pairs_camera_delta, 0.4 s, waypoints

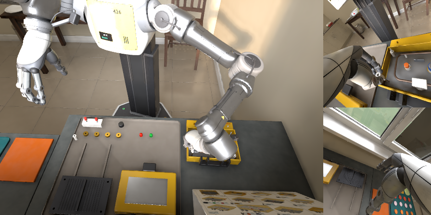R -318 -66 567, 0 64 77, -30 74 -61, 104, tips 9 -10 133, 25 112 135, 7 113 135, -11 113 131. L 137 174 821, 1 64 77, 58 62 -52, 6, tips 17 -40 134, 26 -63 135, 6 -62 135, -11 -46 60. Base. Camera 836, 0 -64 -77

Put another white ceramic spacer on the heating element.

R: position x=+0 y=+0 z=+0 rotation rx=+0.1 ry=+0.0 rz=+0.0 | L: position x=+0 y=+3 z=+4 grip=-6 thumb thumb_x=-2 thumb_y=-10 thumb_z=-3 index index_x=-1 index_y=+6 index_z=-2 middle middle_x=+0 middle_y=+4 middle_z=-1 ring ring_x=+0 ring_y=+0 ring_z=+0 | base forward=+0 left=+0 turn_left=+0.0
